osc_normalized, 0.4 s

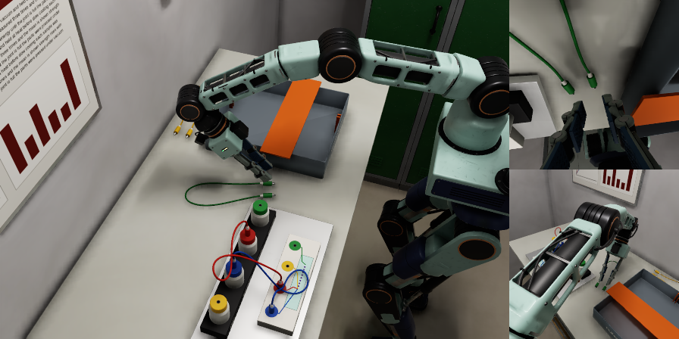R 503 179 68, -59 -18 -79, 29 -96 0, 28. Base. Camera 218 1067 1105, 22 -63 -74, -94 -33 0

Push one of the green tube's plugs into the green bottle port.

[0.012, -0.034, -0.113, 0.000, 0.011, 0.002, 0.59, 0.000, 0.000, 0.000]
